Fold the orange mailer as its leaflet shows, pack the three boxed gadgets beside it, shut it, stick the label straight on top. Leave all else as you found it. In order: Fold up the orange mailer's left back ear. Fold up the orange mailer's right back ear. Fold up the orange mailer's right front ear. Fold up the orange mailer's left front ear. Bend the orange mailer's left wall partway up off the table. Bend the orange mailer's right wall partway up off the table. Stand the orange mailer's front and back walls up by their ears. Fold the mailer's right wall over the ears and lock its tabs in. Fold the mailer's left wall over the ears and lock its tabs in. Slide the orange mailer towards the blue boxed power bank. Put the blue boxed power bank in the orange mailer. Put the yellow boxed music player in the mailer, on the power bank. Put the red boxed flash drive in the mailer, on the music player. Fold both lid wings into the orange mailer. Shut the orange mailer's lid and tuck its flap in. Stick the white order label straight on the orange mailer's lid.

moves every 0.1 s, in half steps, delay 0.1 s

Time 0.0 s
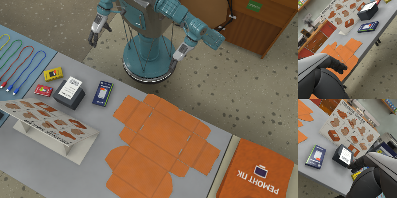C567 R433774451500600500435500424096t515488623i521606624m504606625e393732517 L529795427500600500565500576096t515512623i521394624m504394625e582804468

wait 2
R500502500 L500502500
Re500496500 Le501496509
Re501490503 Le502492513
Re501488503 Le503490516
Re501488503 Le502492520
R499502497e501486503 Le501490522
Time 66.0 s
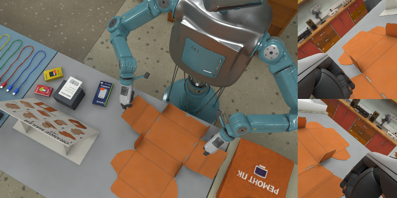C567 R470796369513599495465500406000t521544580i517549625m506543574e454769462 L558796317490599509565500576000t521456580i518452625m506456575e652753340

Ri500499500
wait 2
Lt500500501i499498501
Lt500499510i499486503m500500507
Lt497512533i499467504m499492527
Lt495539543i502451501m498466546
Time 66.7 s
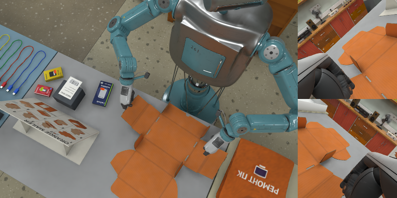C567 R470796369513599495465500406000t521544580i517548625m506543574e454769462 L558796317490599509565500576000t521455586i517447626m506457578e652753340

Lt495551533i503454498m498443542
Lt497544514i503472497m499445524
Lt499526499i503483496m500470505
Lm500486500
Lt500505499
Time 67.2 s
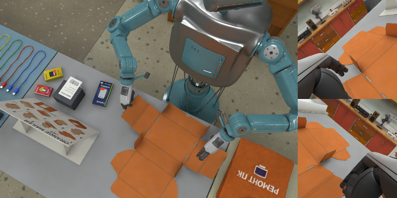C567 R470796369513599495465500406000t521544580i517548625m506543574e454769462 L558796317490599509565500576096t516510624i521396625m504398625e652753340

Lm500496500
Rt500500504i499505501m500500501
Rt499497521i499521504m500502515
Rt497478540i500541503m499520539
Rt495455540i503547501m498544548
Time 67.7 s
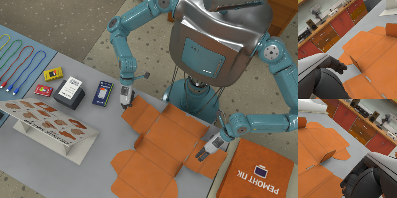C567 R470796369513599495465500406000t520544592i516556627m506543582e454769462 L558796317490599509565500576096t516512623i521394624m504394625e652753340

Rt496450524i504541497m499554535
Rt497461506i504523496m500541514
Ri502513497m500523501
Rt499492498m500513500
Rt500497499m500508500
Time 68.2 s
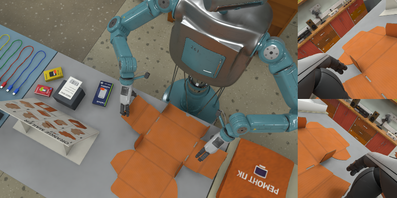C567 R470796369513599495465500406096t515490624i521603625m504600625e454769462 L558797317490599509565500576096t516512623i521394624m504394625e652753340

R501500503t500505501i500497501m500496500 L498500499t499495502i500502501m500502500
R513502504498488506500t500511501i500490501m500489500 L492502493500514500500t499490501i500508501m500508500
R527502507497474509500t500515501i500485501m500488500 L486504485498528499500t499486501i500511501m500512500
R533502507496468511500t500513500m500488500 L484502480498536499500t500489500i500512500m500512500
R535502508496468513500t500511500i501490500m500488500 L482500479497536501500t500490500i500512500m500512500
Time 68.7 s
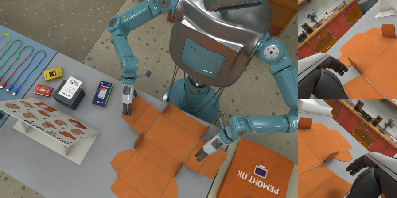C567 R474797370509599495477497403077t515501625i521593626m504594625e454769463 L556797315492599509575500566082t515500625i521404625m504403625e650753338

R535502508496466513500t500512500i501489500m500488500 L481502481497536501500t500489500i500512500m500512500
R535502510497466514500t500513500i500489500m500488500 L483502482496538501500t500488500i500513500m500512500
R533502507497466514500t500512500i500489500m500488500 L481502481496538499500t500489500i500512500m500512500
R535502508496468511500t500510500i500488500m500488500 L481502481498536499500t500490500i500512500m500512500
R535502510496468511500t500508500i500494500m500495500 L481502481498536499500t500491500i500510500m500512500
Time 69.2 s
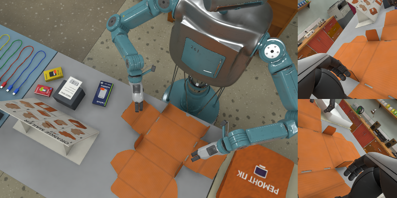C567 R483797372498600493508493401043t515518625i521577626m504576625e453768464 L551797310495599509593501537048t515485625i521422625m504421625e644752335

R535502510496468513500t500502500i500494500m500496500 L484500480496538501500t500492500i500505500m500505500
R533502507496466513500t500503500m500498500 L483502482496538501500t500497500i500503500m500504500
R533502507496466511500t500504499i500494499m500496499 L481502481496536499500t500501500m500501500
R535502510496466511500t500501500i500499500m500499500 L481502481496536499500t501496499i500505499m500504499
R535502510496468513500 L481500481498538499500t500498500i500501500m500501500
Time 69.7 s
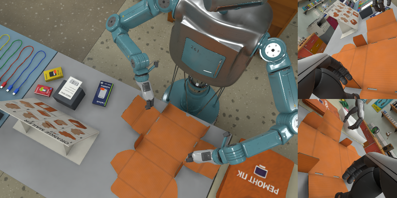C567 R492798374489599487539492408028t515525624i521568625m504569625e453767463 L546798304498600508600502504033t515478625i521430625m504430625e633753332

R533504509497468514500t500499500 L481500481497538501500t500495499i500502500m500502500
R533502509498466512500i500501500 L481502481496536501500t499500500i500498500m500499500
R535502510496466511500 L483504482496536499500t500501500i500499500
R535504510496468511500 L481502481496538499500m500499500
R538508507496468513500 L479504482496538499500
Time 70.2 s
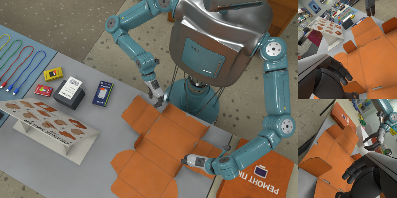C567 R501798376482596479566496425030t515524624i521569626m504569625e453767461 L541798299500600506595501470029t515475624i521431625m504431625e617752329

R544514500496468513500 L475512487496536499500
R554532484497478508500 L463532502498528499500
R561548470499488504500 L454550516498518499500
R544538475 L468538514498510499500
R518514489 L488516504
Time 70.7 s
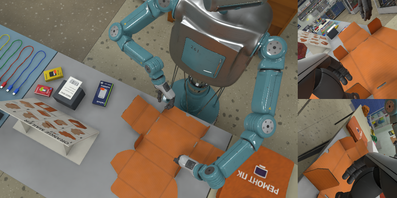C567 R514806372479594473580500440030t515524624i521569626m504569625e459774452 L532806300502600504584501446030t515476624i521431625m504430625e600751331

hold
R499500502500500500500
L500500500
L500500500
R498506499t500504500i500494500m500495500 L500506500t500495500i500504500m500505500
R498522499 L499522502
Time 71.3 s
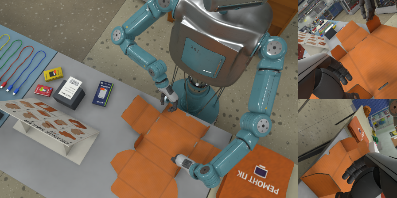C567 R515807372479594473580500440030t515524624i521569626m504569625e459774452 L531807300502600503584500446030t515476624i521431625m504431625e599752331

R498534499t500504500i500494500m500495500 L497534501i500504500m500505500
R497532501t500504500i500494500m500495500 L498532499t500496500i500504500m500505500
R497520503i500494500m500495500 L500520500498502499500t500496500i500504500m500505500
R492510506t500504501i500494500m500495500 L503510499i500504500m500505500
R487502506t500504501i500494500m500494500 L505502497t500496500i500505500m500505500
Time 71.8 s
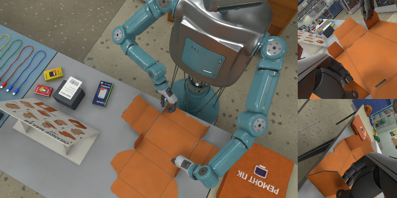C567 R514813372479594473580500440015t515530624i521560626m504561626e460775455 L531813300502600503584500445015t515469624i521438625m504439625e597753332

R487500508t500504500i500494500m500494500 L506500496t500496500i500505500m500505500
R489500507t500506500i500493500m500494500 Lt500496500i500505500m500505500
R494500504t500507499m500494499 Lt500496500i500505500m500505500
Lt500496500i500505500m500505500
Rt500502500i500497499m500499500 Lt500496500i500505500m500504500
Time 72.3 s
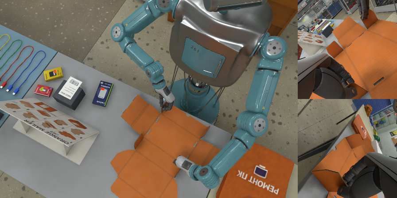C567 R511814374479594473580500440001t515537625i521552626m504553625e459774457 L532813299502600503584500445003t515463624i521445625m504446626e597753332

Rt501513495i499489496m500496498 Lt500496499i500503499m500502499
Rt503526488i498481491m500492495 Lt501483493i499510495m501506496
Rt505535481i497475487m501489493 Lt503471486i499517491m501510494
Rm501489494 Lt504467482i499520489m501512493
Li499520489m500513493
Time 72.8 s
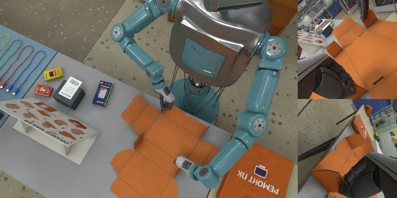C567 R511814374479594473580500440000t515539624i520550625m505551624e459774457 L532813299502600503584500445000t515460624i519448624m504447625e597753332

Rt505533483 Lt505469483
Rm499489494
Li498519490
hold
L503498499
hold
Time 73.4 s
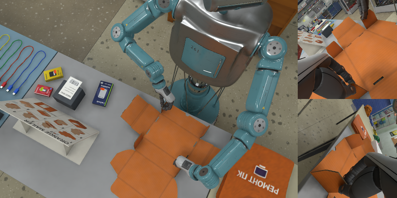C567 R511814373479594473580500440000t515539624i521550626m506551625e459774457 L532813299502600503583500445000t515460623i521449624m501448625e597753332

hold
hold
R487500508500498500500 L491500508500498500500
R471502516 L480500516500496500500
R456502525500496500500 L468500527500494500500e502504501
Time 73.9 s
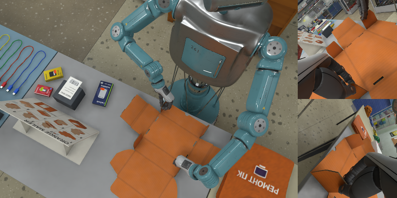C567 R509814375480594472580500440000t515539624i521550626m506551625e457772459 L531813301502600503584500446000t515460623i521449624m501448625e597754332

R449500531502494501500 L459500533
R452500528 L464500530500496500500
R466502520500498500500 L473502523500496500500
R482506511 L486506510t503468483m504513493
R493510502502500501500 L497512503499498502500
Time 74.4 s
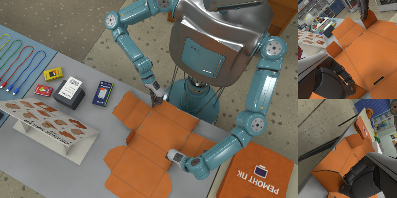C567 R499814381481594471582500443000t515539624i521550626m506551625e451765468 L523814308502600503586500448000t515460623i521449624m501448625e596755333

R497514497508500496500 L504516501492498504500
R494518492515500492500 L507520504487500508500
R488518485521500488500 L511520512482500511500
R483516482524500485500 L515520518477500511500
R479516476526500486500 L518522521477500511500
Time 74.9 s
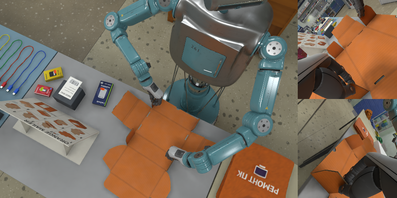C567 R498814379491598485582499443000t515539624i521550625m506551624e450764463 L524814310491599486586501449000t514460623i521449624m501448625e607759333

R477518473526500486500 L519524524477500511500m504514492
R477522473523500487500 L521526526480500508500t506468484m504511494
R477524473518502489500 L522526529485500508500
R478528471512502496500 L521530530
R480532472 L521534530
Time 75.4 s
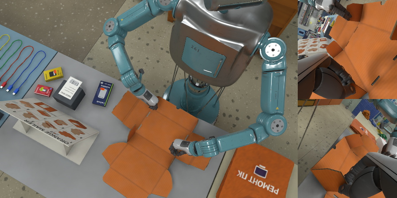C567 R494814373501600500582499443000t516539624i521550625m506552625e451763452 L527814315482594472586501449000t514460623i521449624m506448625e622763335

R477536473 L523538531
R477538473 L526542530
R481542475 L523544527
R484544478 L521544524e516508508
R487542483 L518544521
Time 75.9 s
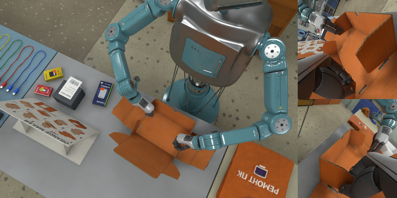C567 R489821366501600500582500442000t515539624i521550626m506551625e454765446 L532821322483595472586501449000t514460623i521448624m506448624e627765337

R490540486 L513542517
R492536491499498502500 L511538512
R494532494 L509534510501502498500
L509528510490500503500
R496516499 L507518511480500510500
